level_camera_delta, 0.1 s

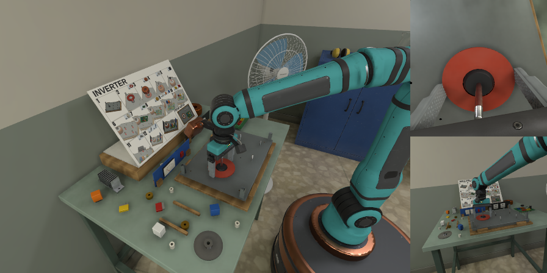R 54 515 543, 0 100 0, -66 0 -75, 98. Base. Camera 1385, -1 58 82, 100 1 0

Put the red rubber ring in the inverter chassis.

R500505500500500500486 B500500500
